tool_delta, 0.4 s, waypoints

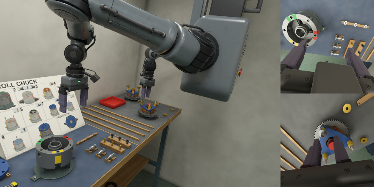R 89 385 1290, 0 100 0, 78 0 62, 30. L -227 302 738, 0 100 0, 48 0 88, 94. Base. Camera 1376, 4 28 96, 99 -14 0

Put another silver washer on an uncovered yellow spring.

R450546490500499440500 L499500500 B500500500
